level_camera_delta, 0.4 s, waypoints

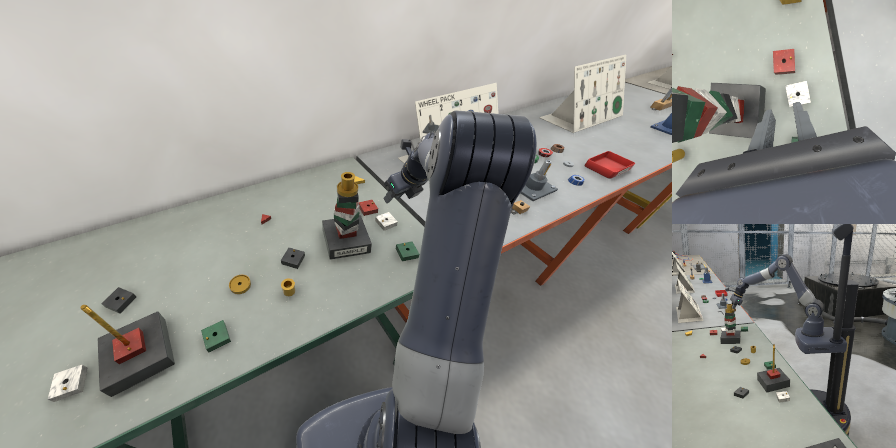R 167 548 665, -23 89 39, 86 0 51, 29. Base. Camera 705, 0 71 71, 100 0 0

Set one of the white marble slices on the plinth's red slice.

R500500500500500500471 B500500500
